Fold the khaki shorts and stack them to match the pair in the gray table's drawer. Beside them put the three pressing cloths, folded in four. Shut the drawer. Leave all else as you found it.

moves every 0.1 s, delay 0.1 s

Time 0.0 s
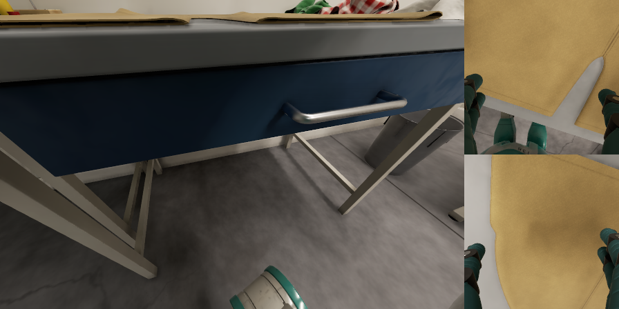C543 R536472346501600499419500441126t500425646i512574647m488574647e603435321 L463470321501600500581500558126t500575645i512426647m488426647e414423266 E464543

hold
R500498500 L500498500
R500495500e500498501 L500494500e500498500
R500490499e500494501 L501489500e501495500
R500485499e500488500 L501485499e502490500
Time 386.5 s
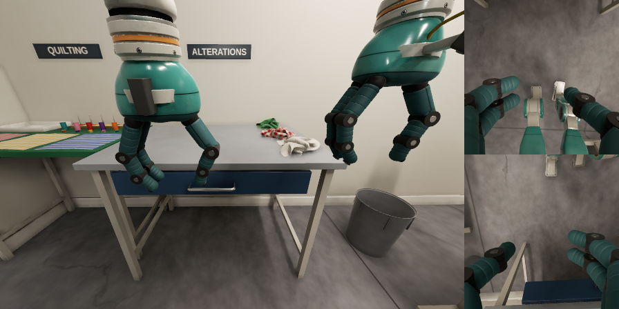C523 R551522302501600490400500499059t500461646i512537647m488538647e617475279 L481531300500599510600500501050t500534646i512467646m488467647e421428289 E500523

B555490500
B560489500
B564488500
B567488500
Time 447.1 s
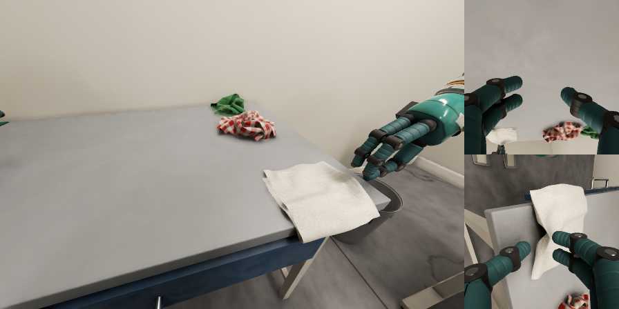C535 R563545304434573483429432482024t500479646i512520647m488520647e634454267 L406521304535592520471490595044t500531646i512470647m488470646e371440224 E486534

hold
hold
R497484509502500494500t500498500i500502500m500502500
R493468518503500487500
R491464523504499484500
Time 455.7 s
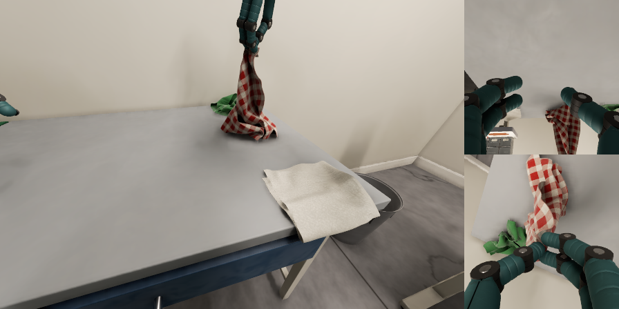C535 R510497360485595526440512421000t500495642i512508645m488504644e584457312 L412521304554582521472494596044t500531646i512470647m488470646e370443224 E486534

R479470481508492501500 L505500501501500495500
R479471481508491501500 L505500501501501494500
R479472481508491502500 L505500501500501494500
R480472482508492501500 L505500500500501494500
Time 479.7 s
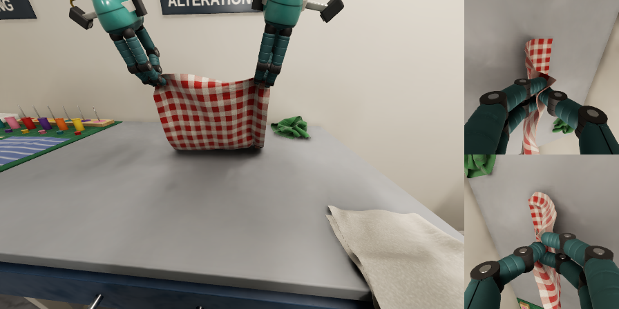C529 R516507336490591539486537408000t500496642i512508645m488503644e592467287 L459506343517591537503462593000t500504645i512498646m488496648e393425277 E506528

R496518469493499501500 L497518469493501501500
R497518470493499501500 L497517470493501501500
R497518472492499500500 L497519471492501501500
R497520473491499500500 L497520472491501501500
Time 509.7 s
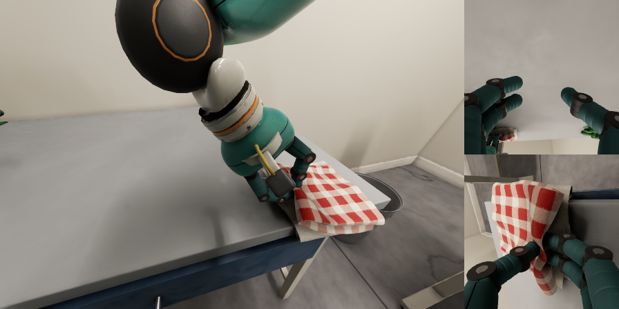C535 R525547295559579516423561481000t500491644i512507645m488508646e549464315 L406521304535592519471491595044t500531645i512471646m488470647e371439224 E486534

hold
hold
R500500500
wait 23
R498503500
R497505499
R498503499t500504499i500498500m500497499
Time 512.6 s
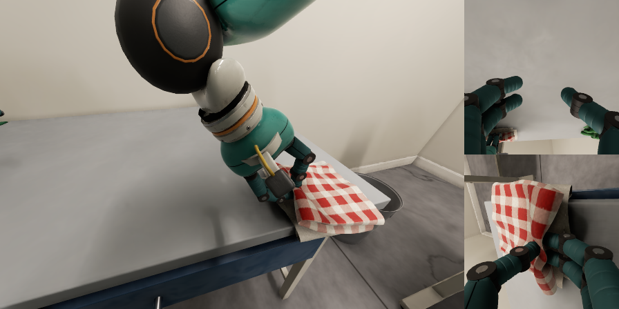C535 R524548295559579516423561480000t500491644i512507645m488508646e548465315 L406521304535592519471491595044t500531645i512471646m488470647e371439224 E486534

R501499500t500498500i500504501m500503500
R503497501t500491502i500510502m500509501
R503497501t500490501i500511501m500510501
R496498499t500492501i500508501
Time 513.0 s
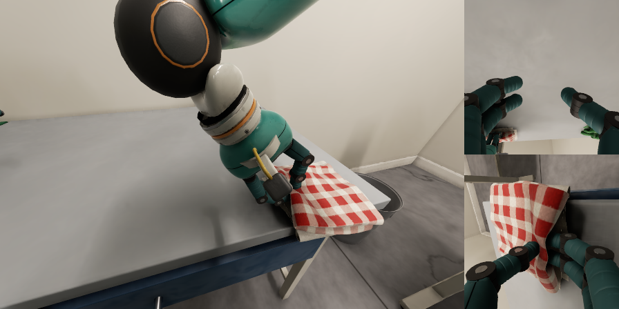C535 R525548295559579516423561480010t500486645i512513646m488513646e549465315 L406521304535592519471491595044t500531645i512471646m488470647e371439224 E486534

R488499497i500503500
R481500495t500499500m500501500
R479499495t500498500i500502500m500502500
R479493494
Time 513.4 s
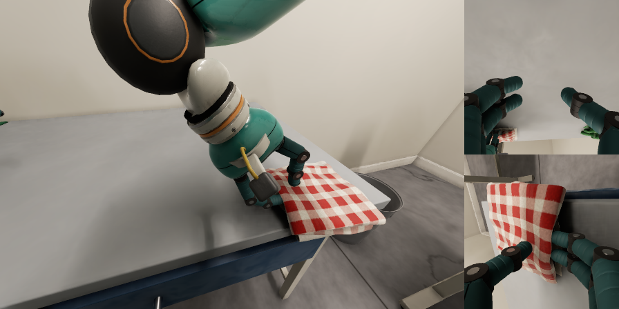C535 R519547293559579516423561480020t500481645i512518647m488518647e542466314 L406521304535592519471491595044t500531645i512471646m488470647e371439224 E486534

R481487495e482487496
R489490497e488487497
R497496499
R500500500499500500500
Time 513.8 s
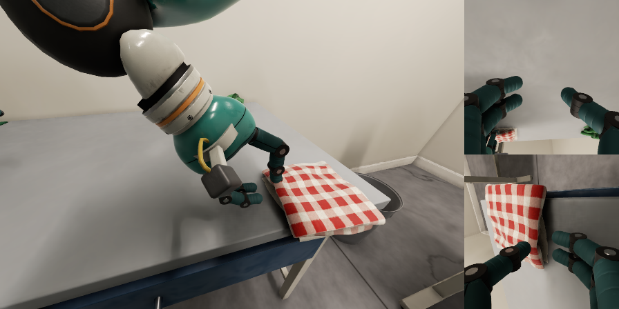C535 R512543292559579516423561481024t500479645i512520647m488520647e537463313 L406521304535592519471491595044t500531645i512471646m488470647e371439224 E486534

hold
hold
R495491512499500506500t500496500i500504500m500504500
R490482525498500511500t500492500i500508500m500508500
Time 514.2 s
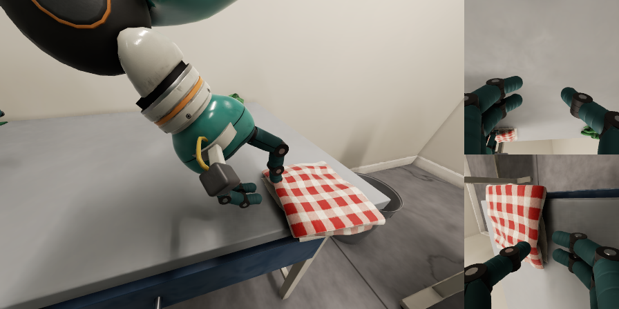C535 R512543292558580515423560480024t500479645i512520647m488520647e540461313 L406521304535592519471491595044t500531645i512471646m488470647e371439224 E486534

R488478531497500513500
R488479531496499512500
R489480532497499512500
R490483533498500512500t500496500i500504500m500504500
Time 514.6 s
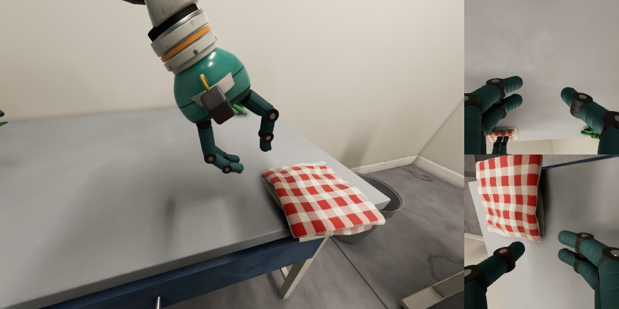C535 R506534305542590511413543477039t500471645i512527647m488527647e551454315 L406521304535592519471491595044t500531645i512471646m488470647e371439224 E486534

R494487537499500510500t500495500i500505500m500506500e521490500
R498491541500500509500i500505500m500505500
R500494544501499508500
R501496545501499507500
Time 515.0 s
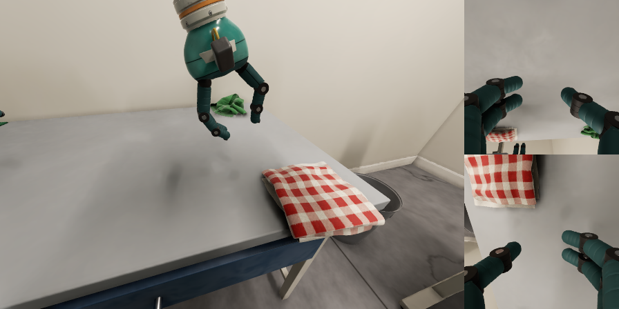C535 R504530322528596509407529476048t500467645i512532647m488532647e560452315 L406521304535592519471491595044t500531645i512471646m488470647e371439224 E486534

R502496546502500507500
R502497546502500507500
R502497546502499507500e505502500
R501496546501499507500e502502500
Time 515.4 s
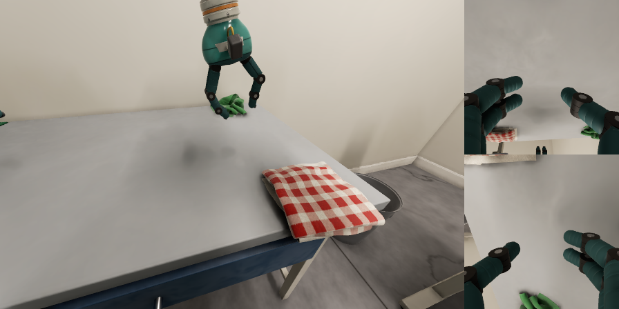C535 R504528342517598511405520476049t500466645i512533647m488533647e563454315 L406521304535592519471491595044t500531645i512471646m488470647e371439224 E486534

R501496546501499507500e500504500
R501497545502499507500
R502496546502500507500
R502497546502500507500
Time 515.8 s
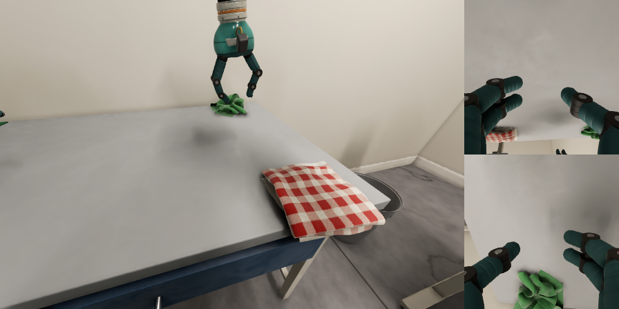C535 R504526363507599513404510475049t500466645i512533647m488533647e561457315 L406521304535592519471491595044t500531645i512471646m488470647e371439224 E486534

R501497545502499507500
R501497542502499506500
R501498527501500504500
hold
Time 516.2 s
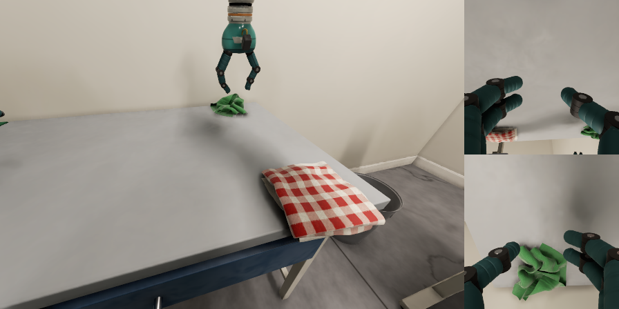C535 R504525381497599514403501475049t500466645i512533647m488533647e552461315 L406521304535592519471491595044t500531645i512471646m488470647e371439224 E486534

hold
R500500500501500500500
R501500501
R502500500 L501500501 B500500501
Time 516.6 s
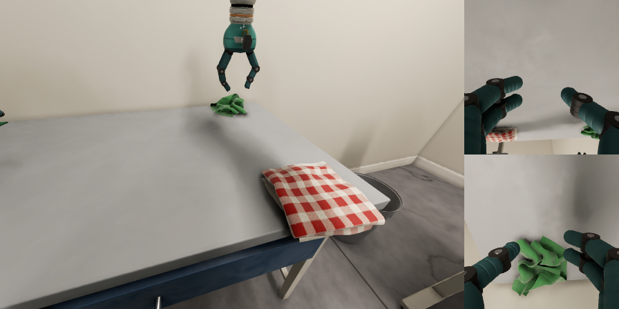C535 R504525382496599514403500475049t500466645i512533647m488533647e553461315 L406521304535592519471491595044t500531645i512471646m488470647e371439224 E486534

R503500500 L502500502 B500500502
R506500500500501500500 L503500503500501500500 B500500504
R508500500500502500500 L504500504 B500500507
R511500499500502500500 L506500505500501500500 B501500509
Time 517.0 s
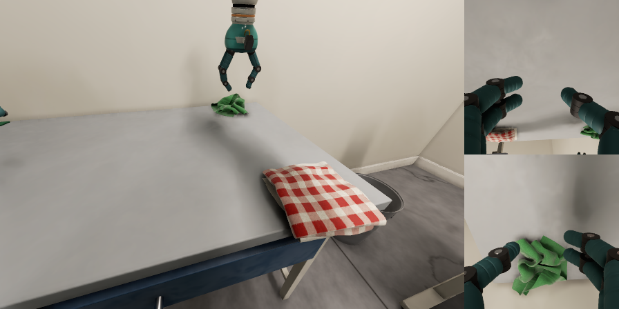C535 R506525382497599515403500476049t500466645i512533647m488533647e555461316 L407521305535592519472491596044t500531645i512471646m488470647e371439225 E486534

R513500499500502500500 L507500506500502500500 B501500510
R515500499500502500500e515495500 L508500508500503500500 B501500511
R516500499500502500500e516494499 L510500509500503500500 B501500513
R519499498500503500500 L512500509500503500500 B501500515
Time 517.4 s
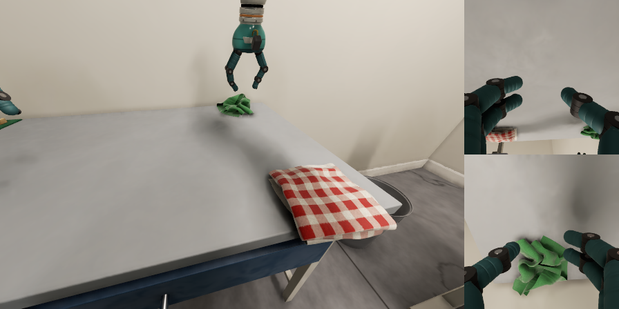C535 R512525382497599515402500479049t500466645i512533647m488533647e561459316 L410521308536592518475491596044t500531645i512471646m488470647e373439230 E486534

R521501498500504500500 L512500509500503500500 B501500517
R522500498500504500500 L513500511500503500500 B501500518
R523500497500504500500 L514500511500504500500 B501500519
R525500496500504500500 L516500511500504500500 B501500520
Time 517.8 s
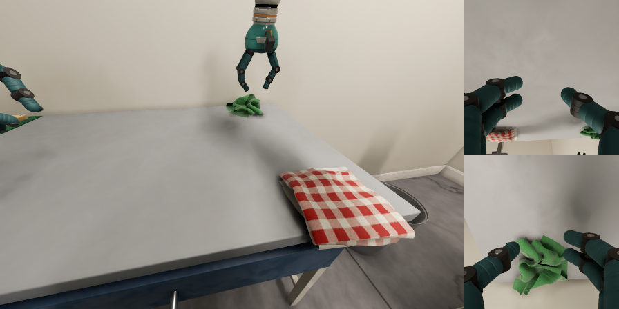C535 R522525381498599515401500484049t500466645i512533647m488533647e571458315 L416521312537592516480491598044t500531645i512471646m488470647e375440236 E486534

R527500496500504500500 L517500512500504500500 B501500521
R528500495499504500500 L518500512500504500500 B502500522
R528500494499504500500 L518500512501505500500 B502500523
R528500494500504500500 L518500512500505500500 B502500523
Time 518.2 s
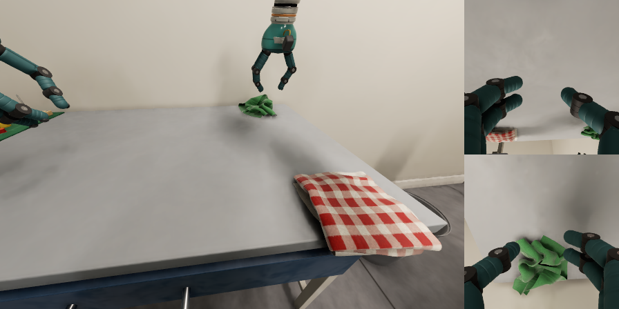C535 R533525379499599515400500490049t500466645i512533647m488533647e581457313 L424521317537592514487491599044t500531645i512471646m488470647e378440243 E486534

R529500493500505500500e524494492 L519500512500504500500 B501500523
R529500493500505500500e523493491 L520499512500504500500e512499517 B501501524
R529500492500505500500 L520500511500505500500e513498517 B502501524
R528500492500505500500 L519500511501505500500 B502500524
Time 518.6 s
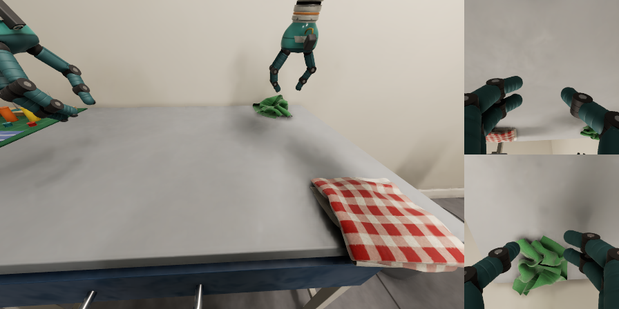C535 R546525376500599515400500498049t500466645i512533647m488533647e592455309 L432521322538592511494491599044t500531645i512471646m488470647e383440251 E486534

R528501492500505500500 L520501511500505500500 B502500524
R528501491499504500500 L520500510500505500500 B501500523
R527499490499504500500 L519499509500504500500 B501500522
R526499490500504500500 L519500508500504500500 B502500522
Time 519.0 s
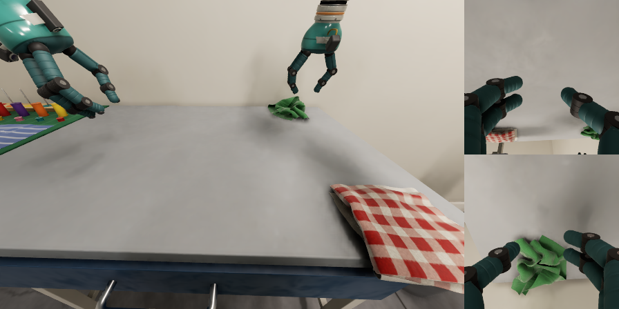C535 R558525372501599515400500505049t500466645i512533647m488533647e601454304 L441521326539592508501491600044t500531645i512471646m488470647e389442258 E486534

R525500490500504500500 L519500508500504500500 B502500522
R524501491500504500500 L518501508500504500500 B501500521
R522500491500504500500 L517500507500504500500 B501500519
R520499491500504500500 L516499505500504500500 B501500518
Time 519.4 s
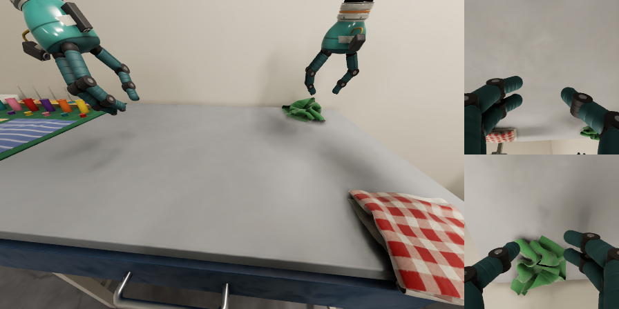C535 R569525368502599515401500511049t500466645i512533647m488533647e609453298 L449522330539592505507491599044t500531645i512471646m488470647e394443263 E486534

R519500491500504500500 L515500505500503500500 B501500517
R517501492500503500500 L513501505500503500500 B501500515
R515500493500502500500 L512500504 B501500513
R513499493500502500500 L511500503500502500500 B501500512
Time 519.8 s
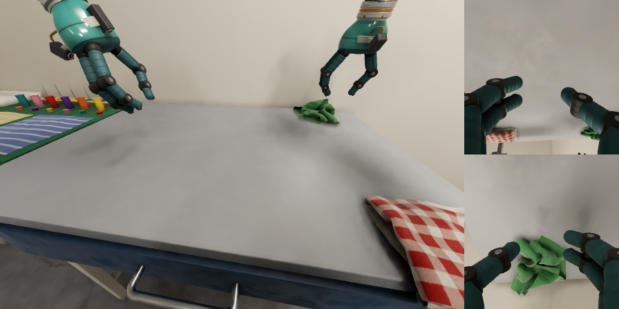C535 R577525364503599515401500516049t500466645i512533647m488533647e614451293 L455521332540592503512491599044t500531645i512471646m488470647e398444267 E486534

R512500494500502500500 L509499503501502500500 B501500511
R509501495500502500500 L508500503500502500500 B501500509
R508500496 L507500502 B500500507
R506500498 L505500501500501500500 B500500505
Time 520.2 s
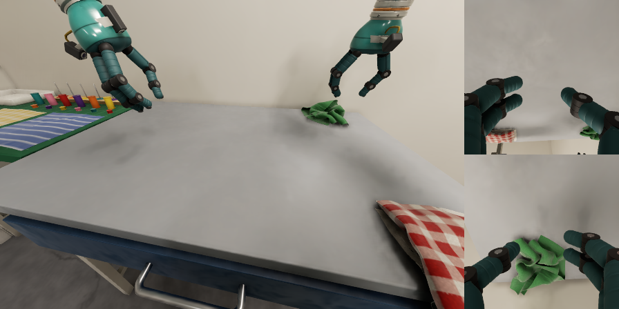C535 R582525362503599515402500519049t500466645i512533647m488533647e618451290 L459521333540592502515491598044t500531645i512471646m488470647e401445269 E486534

R503500498500501500500
L501500501
hold
hold
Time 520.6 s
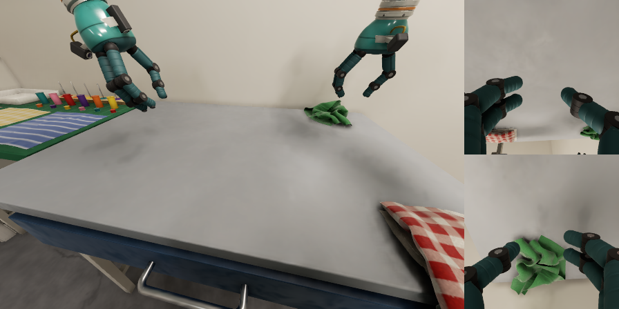C535 R583525361503599515402500520049t500466645i512533647m488533647e618451290 L460521333540592502516491598044t500531645i512471646m488470647e401445270 E486534

hold
R498503505499493500500t500502500i500498500m500498500
R496506510497487499500t500507499i500494499m500494499
R496508512497484499500t500502500i500498500m500498500
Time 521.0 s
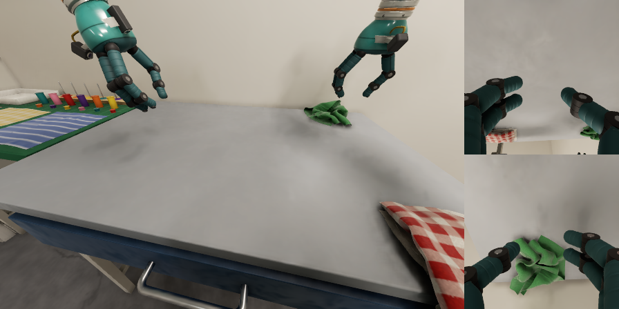C535 R583526363502599514401501513048t500467645i512532647m488532647e616452292 L460521333540592502516491598044t500531645i512471646m488470647e401445270 E486534

R496508512497484499500t500510498i500492499m500492499
R496508511497484499500t500502500i500497500m500497500
R496508512497484499500t500505499i500496499m500496499
R497508512497484499500t500512497i500490498m500490498
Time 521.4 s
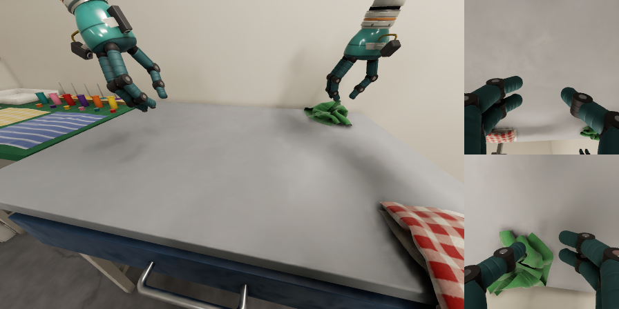C535 R581530368501600509401502489035t500474644i512526646m488526646e611456297 L460521333540592502516491598044t500531645i512471646m488470647e401445270 E486534

R496508512497484499500t500503501i500496501m500496501
R496508511497485499500t500501502i500497501m500497501
R497508510498486499500t500501501i500499500m500499500
R499509508498487499500t500508497i500494498m500493498
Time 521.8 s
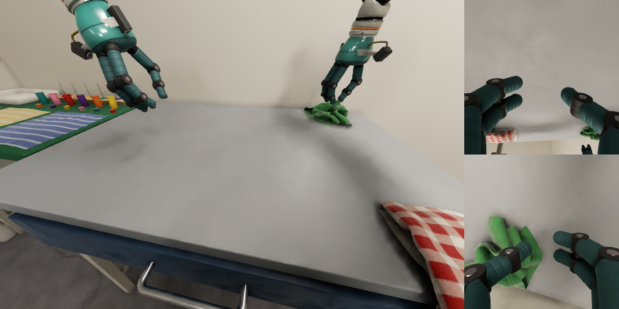C535 R579533372500600505406502466026t500479645i512521646m488521646e605460302 L460521333540592502516491598044t500531645i512471646m488470647e401445270 E486534

R500511506498488499500t500499500i500500501m500500501
R501512505499489500500i500501501m500501501
R501512505499490500500m500503501
R501512505499490500500
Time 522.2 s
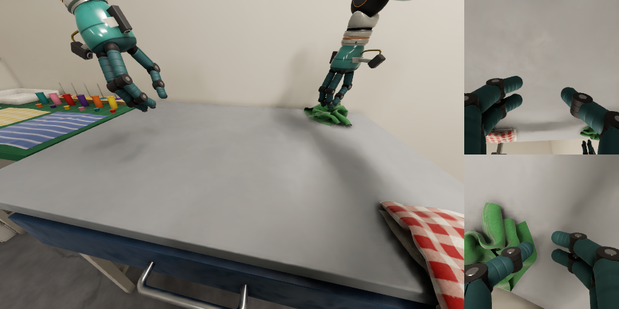C535 R579538375500600502414501449023t500479645i512520646m488520647e601464305 L460521333540592502516491598044t500531645i512471646m488470647e401445270 E486534

R501513505499490500500
R502513505499490500500
R502512504499490500500
R501507502
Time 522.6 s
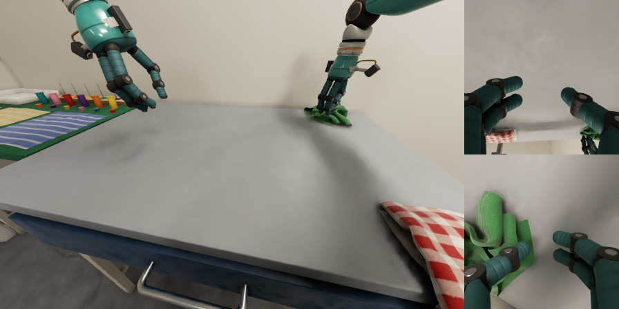C535 R580543377500600500423500437025t500478645i512520647m488521646e597468307 L460521333540592502516491598044t500531645i512471646m488470647e401445270 E486534

hold
hold
R501504500
R501509501t500503499i500497499m500497499e496501502
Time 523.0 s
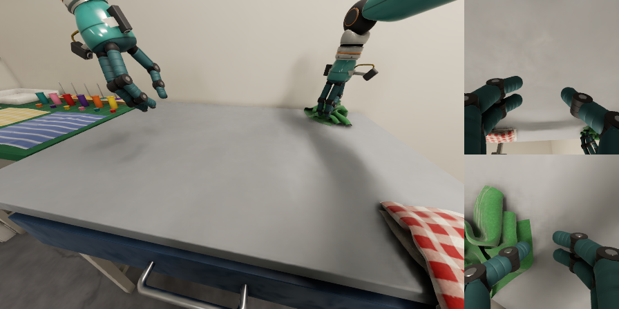C535 R580545378500600500425500434025t500478645i512520647m488521646e596469307 L460521333540592502516491598044t500531645i512471646m488470647e401445270 E486534

R500510501t500502500i500499500m500498500
R500509501t500504499i500496499m500496499
R501509500t500509497i500493498m500493498
R501507500t500501500i500499500m500499500
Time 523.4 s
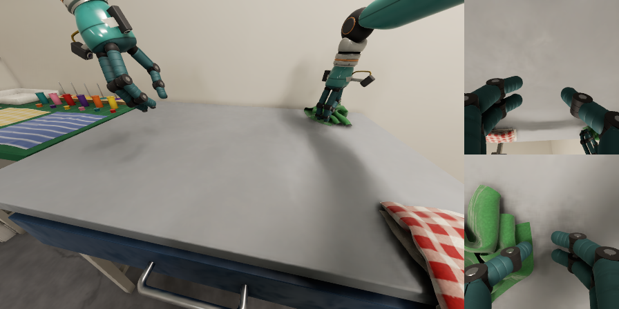C535 R580550378500600500424500434017t500483644i512517646m488517645e595470307 L460521333540592502516491598044t500531645i512471646m488470647e401445270 E486534

R501506501t500497501i500502501m500502501
R501505502t500495502
R502504502
R502502502
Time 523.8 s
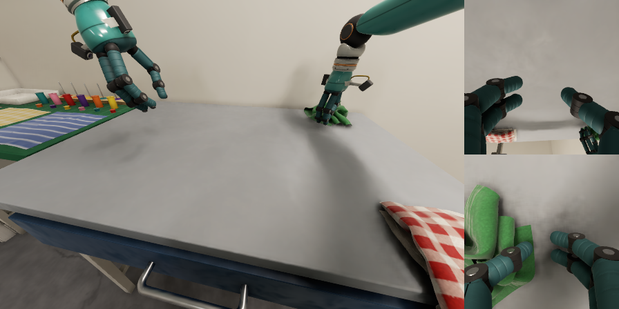C535 R581552378500600500424500435021t500481645i512518646m488518646e594472308 L460521333540592502516491598044t500531645i512471646m488470647e401445270 E486534

R503501503
R504500503
R504501503
R504501503
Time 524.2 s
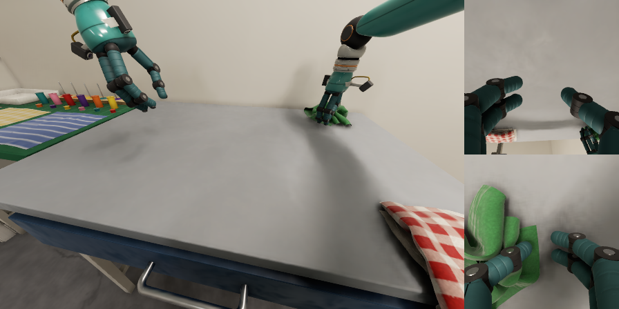C535 R583552380500600500424500434021t500480645i512518646m488518646e592473308 L460521333540592502516491598044t500531645i512471646m488470647e401445270 E486534

R503501503
R503500503
R502500502
hold
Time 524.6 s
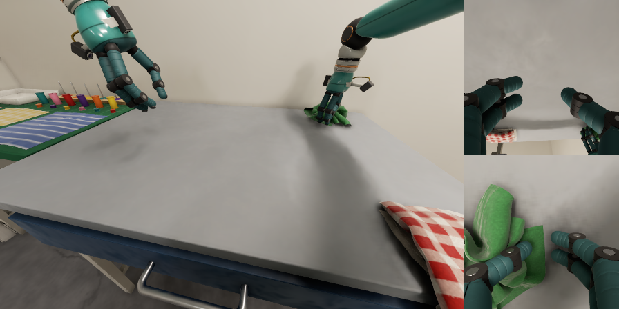C535 R584552381500600500424500435021t500480645i512518646m488518646e590474309 L460521333540592502516491598044t500531645i512471646m488470647e401445270 E486534

hold
R501500501
R503501502
R503501502
R502501502
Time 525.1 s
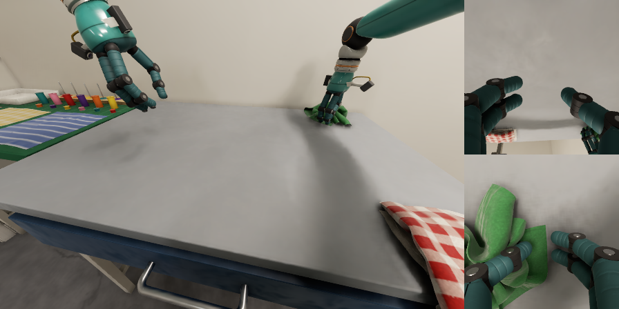C535 R585553381500600500424500434021t500480645i512518646m488518646e589475309 L460521333540592502516491598044t500531645i512471646m488470647e401445270 E486534

R501502502
R501503501
R501504500
R500504500
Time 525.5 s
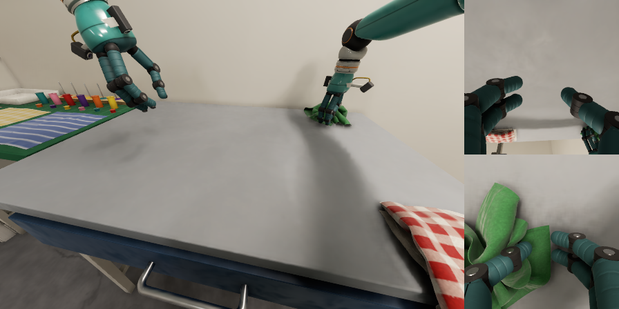C535 R585553382500600500424500434021t500480645i512518646m488518646e588476310 L460521333540592502516491598044t500531645i512471646m488470647e401445270 E486534

hold
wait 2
Rt500501500i500499500m500499500
Rt500505499i500496499m500496499
Rt500510496i500492497m500492497
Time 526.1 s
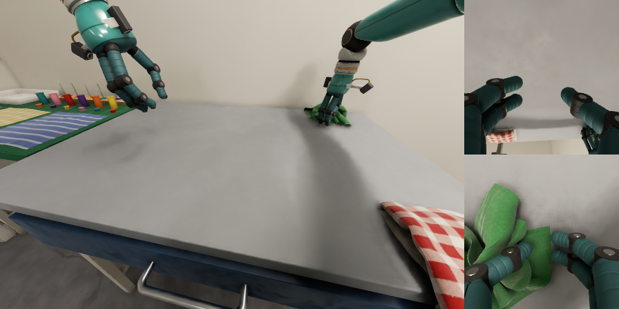C535 R585554382500600500424500435019t500482645i512518646m488517646e587476310 L460522333540592502516491598044t500531645i512471646m488470647e401445270 E486534

Rt500512496i500490497m500490497
Rt500511496i500491497m500491497
Rt500509497i500492498m500492498
R500500500t500509496i500492497m500492497
